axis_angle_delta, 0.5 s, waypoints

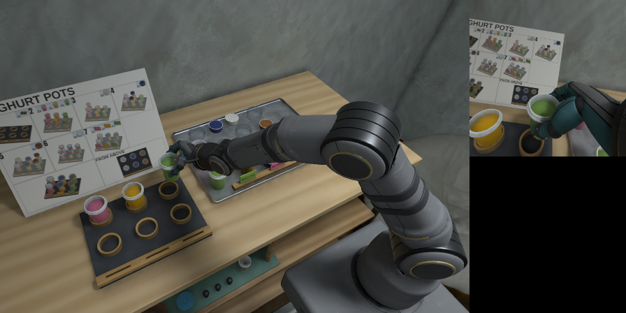R 546 303 120, 23 57 -79, 96 -27 9, 42, tips 12 10 105, 18 65 105, 3 64 105. Base. Camera 6 435 738, 58 -36 -73, -48 -88 5

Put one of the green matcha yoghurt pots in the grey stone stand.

position: -0.2 1.4 -3.4; rotation: 0.34 0.05 0.94 1.8; gripper: 2.7; thumb: 0.2 1.8 -0.2; index: -0.1 -1.0 -0.1; middle: 0.0 -0.6 -0.1
base: 0.0 0.0 0.0
